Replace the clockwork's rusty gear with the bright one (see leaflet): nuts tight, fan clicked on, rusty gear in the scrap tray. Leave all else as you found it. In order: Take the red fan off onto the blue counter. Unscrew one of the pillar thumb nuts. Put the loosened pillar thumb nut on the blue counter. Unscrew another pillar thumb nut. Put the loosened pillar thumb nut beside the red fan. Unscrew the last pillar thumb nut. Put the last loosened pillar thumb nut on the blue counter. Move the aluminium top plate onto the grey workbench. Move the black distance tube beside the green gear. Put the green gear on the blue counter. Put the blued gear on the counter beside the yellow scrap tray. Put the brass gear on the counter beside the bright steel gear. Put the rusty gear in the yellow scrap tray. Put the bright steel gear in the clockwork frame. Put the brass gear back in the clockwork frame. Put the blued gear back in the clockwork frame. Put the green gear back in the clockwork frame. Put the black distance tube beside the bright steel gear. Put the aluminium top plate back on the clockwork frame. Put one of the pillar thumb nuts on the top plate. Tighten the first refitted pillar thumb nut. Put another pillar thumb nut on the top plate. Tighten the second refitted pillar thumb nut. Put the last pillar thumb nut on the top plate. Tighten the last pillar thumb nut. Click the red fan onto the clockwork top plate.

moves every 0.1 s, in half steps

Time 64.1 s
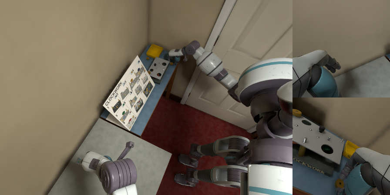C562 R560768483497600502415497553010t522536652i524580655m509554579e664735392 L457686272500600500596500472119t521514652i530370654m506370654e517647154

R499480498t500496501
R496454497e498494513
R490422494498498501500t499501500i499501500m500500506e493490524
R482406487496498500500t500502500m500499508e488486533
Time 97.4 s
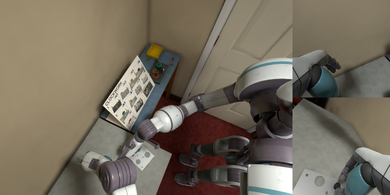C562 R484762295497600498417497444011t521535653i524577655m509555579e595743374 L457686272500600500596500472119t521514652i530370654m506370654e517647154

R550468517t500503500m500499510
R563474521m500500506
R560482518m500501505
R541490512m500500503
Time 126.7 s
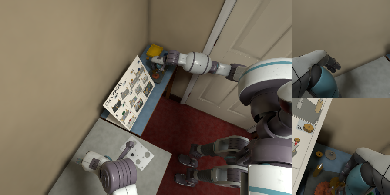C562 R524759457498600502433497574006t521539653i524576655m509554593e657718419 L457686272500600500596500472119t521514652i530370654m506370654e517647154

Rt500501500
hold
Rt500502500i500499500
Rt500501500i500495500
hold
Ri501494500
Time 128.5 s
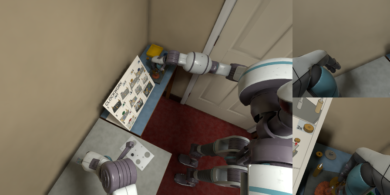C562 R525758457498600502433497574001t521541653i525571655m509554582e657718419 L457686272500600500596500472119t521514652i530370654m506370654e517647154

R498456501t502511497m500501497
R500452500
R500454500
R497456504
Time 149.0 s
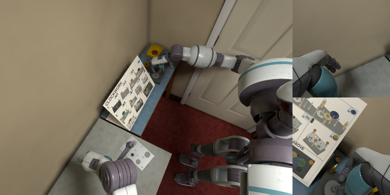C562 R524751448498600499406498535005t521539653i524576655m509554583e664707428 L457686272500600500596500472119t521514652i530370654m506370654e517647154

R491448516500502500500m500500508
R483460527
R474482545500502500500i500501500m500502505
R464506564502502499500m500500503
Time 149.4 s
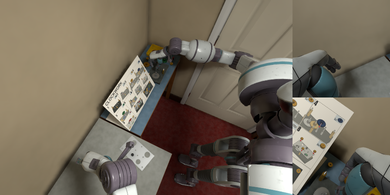C562 R520745456498600499407498537005t522540653i524577655m509554591e660704432 L457686272500600500596500472119t521514652i530370654m506370654e517647154

R458528574503504501500m500500502
R455540578m500500501
R458550574501504502500
R460554574503504501500
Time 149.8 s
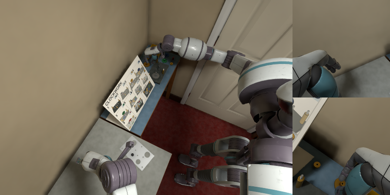C562 R511754472498600499408499539005t522540653i524577655m509554593e648705435 L457686272500600500596500472119t521514652i530370654m506370654e517647154

R465552562
R473542548503502501500
R484528529
R493512513
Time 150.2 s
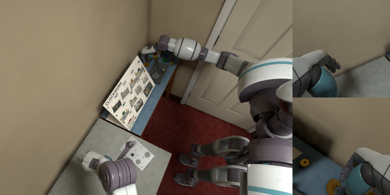C562 R506761481498600500408499540005t522540653i524577655m509554593e639707434 L457686272500600500596500472119t521514652i530370654m506370654e517647154

hold
hold
hold
R500502500
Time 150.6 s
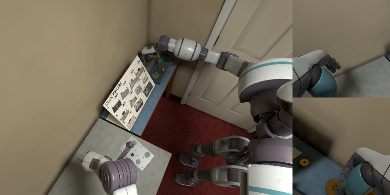C562 R506761481498600501408498540005t522540653i524577655m509554593e639708434 L457686272500600500596500472119t521514652i530370654m506370654e517647154

hold
hold
hold
R499512498
R498526496
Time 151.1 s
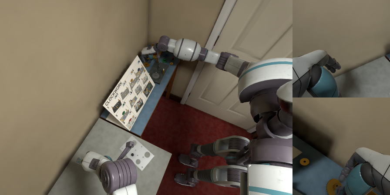C562 R506763481498600501408498540005t522540653i524577655m509554593e639708434 L457686272500600500596500472119t521514652i530370654m506370654e517647154

R498530496
R500520500
R500508500
R500504500
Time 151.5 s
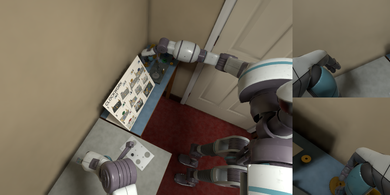C562 R506766481498600501408498540005t522540653i524577655m509554593e638709433 L457686272500600500596500472119t521514652i530370654m506370654e517647154

hold
Rt500499500
Rt500501500i500499500
Rt500504500i500496500
hold
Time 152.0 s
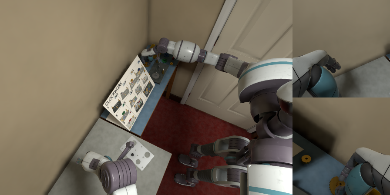C562 R506766481498600501408498540004t521540653i524575655m509554593e638709433 L457686272500600500596500472119t521514652i530370654m506370654e517647154

Rt500499500i500496500
Rt500501500i500499500
Rt501505499i501496499m500500499
Rt501510497i501493497m500500496
Rt501512497i502491497
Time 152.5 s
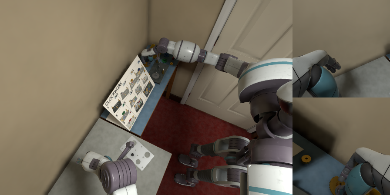C562 R506767481498600501408498540001t522542653i524573654m509554590e638709433 L457686272500600500596500472119t521514652i530370654m506370654e517647154

Rm500500496
Ri501491497m500500496
Rm500500496
Rm500500496
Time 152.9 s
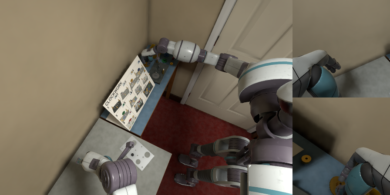C562 R506767481498600501408498540001t522543653i524573654m509554586e638709433 L457686272500600500596500472119t521514652i530370654m506370654e517647154

hold
R500500500m500500496
R500482500
R503458496m500500497
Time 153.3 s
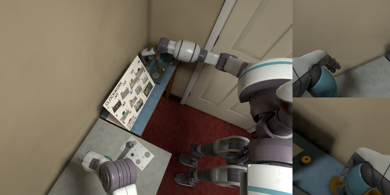C562 R506764481498600501408498540001t521543653i524573654m509554581e639709433 L457686272500600500596500472119t521514652i530370654m506370654e517647154

R514432484m500501498
R528422467
R542428446
R553444433
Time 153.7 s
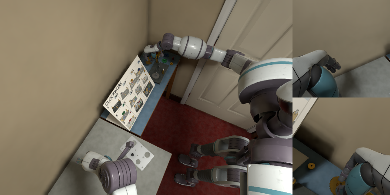C562 R512749472497600502408497540001t521543653i524573654m509555579e647704436 L457686272500600500596500472119t521514652i530370654m506370654e517647154

R560468425
R558484426499498498500e566502479
R545502440e550510475
R530510459e534508482
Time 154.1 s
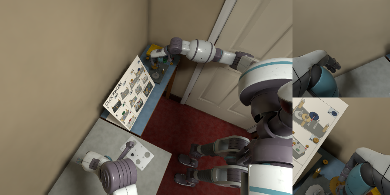C562 R522746459497600502408497539001t521543653i524573654m509555579e661704432 L457685272500600500596500472119t521514652i530370654m506370654e517647154

R516512480e519502492
hold
hold
hold
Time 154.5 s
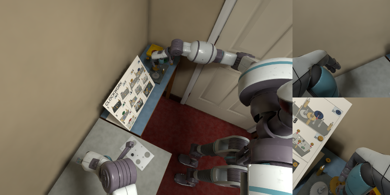C562 R524747457498600501408498539001t521543653i524573654m509555579e663704431 L457686272500600500596500472119t521514652i530370654m506370654e517647154

hold
hold
R500502500497500499500
R500504500495500498500
R499508503496500497500
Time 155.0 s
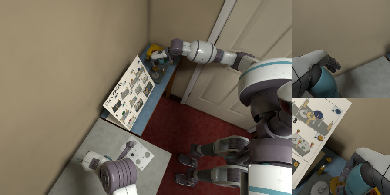C562 R524748457499600499408499539001t521543653i524573654m509555579e662704431 L457686272500600500596500472119t521514652i530370654m506370654e517647154

R499514503
R500522500
R501528497t503510497i501492498m500500499
R500540500
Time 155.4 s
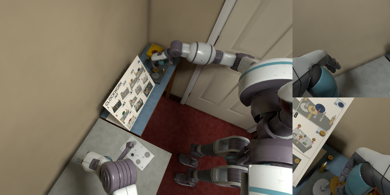C562 R525752456500600499408500539001t521542653i524573654m509555579e662705430 L457686272500600500596500472119t521514652i530370654m506370654e517647154

R499536503
R498532501
R499524498
R500512500
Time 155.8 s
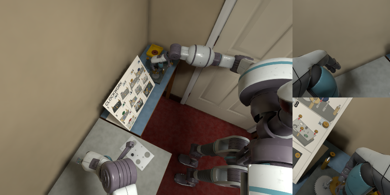C562 R524759457499600499408500539001t522542653i524572654m509555578e662708428 L457686272500600500596500472119t521514652i530370654m506370654e517647154

R500506500
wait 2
Rt501505499i501496499
Rt500499500i500499500
Ri500501500
hold
Rt500499500i499502500
hold
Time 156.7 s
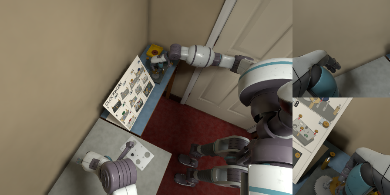C562 R524759457499600499408500539003t522540653i524573654m509555578e662708428 L457686272500600500596500472119t521514652i530370654m506370654e517647154

R500496500i500502500
R500480500
R500464500i500501500
R500454500m500499503
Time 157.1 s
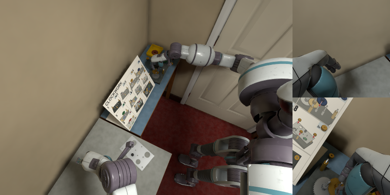C562 R524755457499600499408500539005t521540653i524575654m509555578e662706429 L457686272500600500596500472119t521514652i530370654m506370654e517647154

R504444507500502500500i500501500m500499505
R508432519500506500500m500497507
R516438534500512500500m500500508
R526460554500516500500m500500506
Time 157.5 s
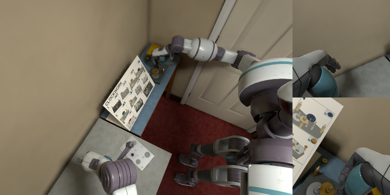C562 R526742461499600499410499544004t521540653i524576654m509553586e663702432 L457686272500600500596500472119t521514652i530370654m506370654e517647154

R538486571500522500500m500500504
R543506586502526499500m500500503
R546524591502528499500m500500503
R543534590502528499500i500501500m500501502
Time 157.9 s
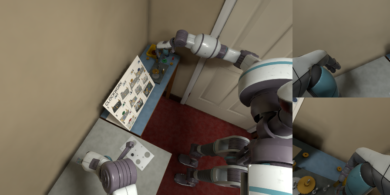C562 R535742478498600499419499559005t521540653i524576654m509553591e667702431 L457686272500600500596500472119t521514652i530370654m506370654e517647154

R544544587503526501500m500501502
R543550586504526500500
R542554584504526500500
R541554580504526500500
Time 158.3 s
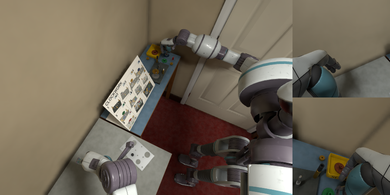C562 R544752496498600501432498573006t521540653i524577654m509554593e667705428 L457686272500600500596500472119t521514652i530370654m506370654e517647154

R536552572502522499500
R527542556502518499500
R516528534504512498500
R508516514
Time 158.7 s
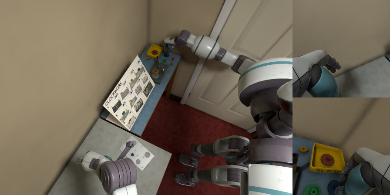C562 R550760508498600501442499581006t521540653i524577654m509554593e665708426 L457686272500600500596500472119t521514652i530370654m506370654e517647154

hold
R499500498
hold
hold
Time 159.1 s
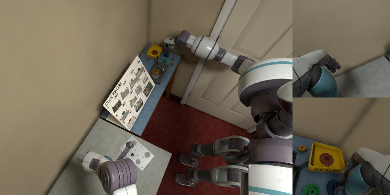C562 R551761509499600502443498582006t521540653i524577654m509554593e665709426 L457686272500600500596500472119t521514652i530370654m506370654e517647154

hold
R497514499
R497526499
R497528499
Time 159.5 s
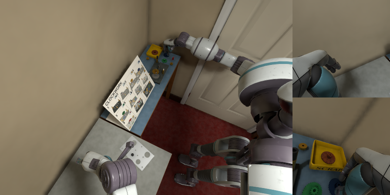C562 R550765509499600502443498582006t521540653i524577654m509554593e664710426 L457686272500600500596500472119t521514652i530370654m506370654e517647154

R500518500501500502500
R502510499
hold
R500504500
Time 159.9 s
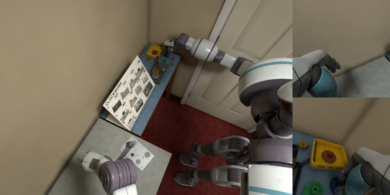C562 R550766509498600502443497582005t522540653i524577654m509554593e664711425 L457686272500600500596500472119t521514652i530370654m506370654e517647154

hold
Rt500501500
Rt500505500i500497500
hold
Rt500505500i500497501
Rt500501499i500501500
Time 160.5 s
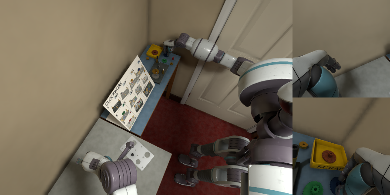C562 R550766508499600502443497582002t522542654i524575655m509554593e664711425 L457686272500600500596500472119t521514652i530370654m506370654e517647154

Rt500505499i500497499m500500499
Rt501509497i501493497m500499496
Rt501511497i501490497
Rm500500496
Rm500500496
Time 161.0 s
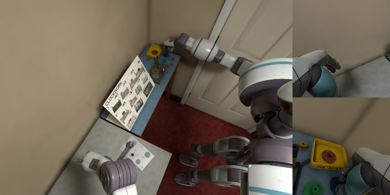C562 R550767509499600502443497582000t522544653i524574654m509554589e664711425 L457686272500600500596500472119t521514652i530370654m506370654e517647154

Rm500500496
Rm500500496
Rm500500496
R500500500
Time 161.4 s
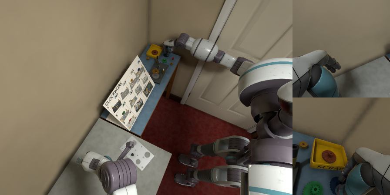C562 R550767509499600502443497582000t522544653i524574654m509554584e664711425 L457686272500600500596500472119t521514652i530370654m506370654e517647154

R498484496500498500500m500500496
R495462491500496500500
R488438473500488500500
R481428451500480500500m500502498
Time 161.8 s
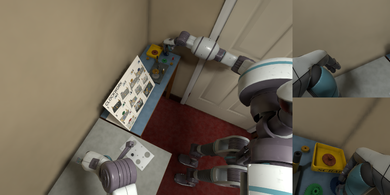C562 R549759506498600502439497580000t521544653i524574654m509554580e666708426 L457686272500600500596500472119t521514652i530370654m506370654e517647154

R474428434500472500500
R469436426497468499500
R465444421497466499500e514464522
R465452417498464501500e511466521
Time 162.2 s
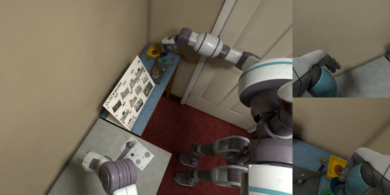C562 R543746491498600502423497564001t521544653i524574654m509556578e670702430 L457686272500600500596500472119t521514652i530370654m506370654e517647154

R465460412498462501500
R463472409497462499500
R463486413497462499500
R467506420496466500500
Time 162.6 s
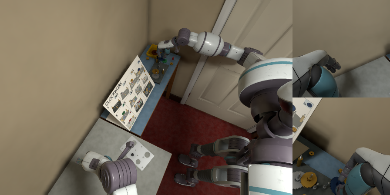C562 R535739472498600502409497541001t521544653i524574654m509556578e670696433 L457686272500600500596500472119t521514652i530370654m506370654e517647154

R475526441496474502500
R484538461498484501500
R491538480498492501500
R496526493
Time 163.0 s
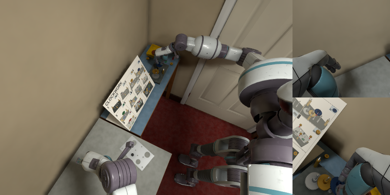C562 R531746463498600501404498528001t521544653i524574654m509556578e669698433 L457686272500600500596500472119t521514652i530370654m506370654e517647154

hold
hold
R502500499
hold
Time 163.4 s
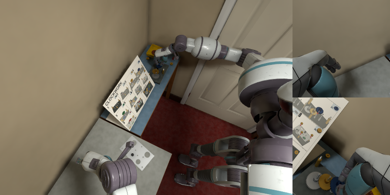C562 R531747462498600501404497528001t521544653i524574654m509556578e669698433 L457686272500600500596500472119t521514652i530370654m506370654e517647154

hold
hold
R501502502497500499500
R503504501
R502506499497500499500
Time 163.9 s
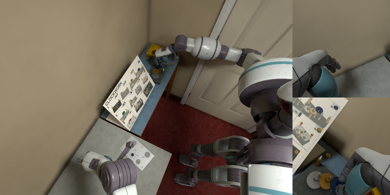C562 R531748463498600500404498528001t521544653i524574654m509556578e669698433 L457686272500600500596500472119t521514652i530370654m506370654e517647154

R500510500
R500516500
R500524500
R500534500
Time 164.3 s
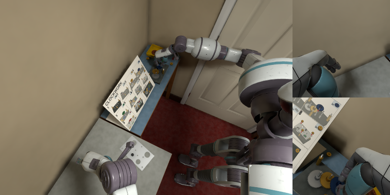C562 R531751462498600499404499528001t521543653i524573654m509556578e669699432 L457686272500600500596500472119t521514652i530370654m506370654e517647154

R498534501
R500526500
R500518500
R500510500
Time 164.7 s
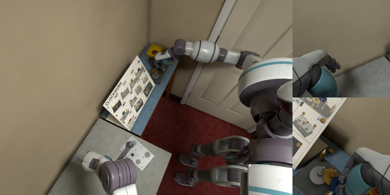C562 R531757462498600499404499528001t521543653i524573654m509556578e669701431 L457686272500600500596500472119t521514652i530370654m506370654e517647154

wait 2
Rt501508498i501494498
Rt500503499i500498499
Rt500499500i500501500
hold
R500500500t500499500i500501500
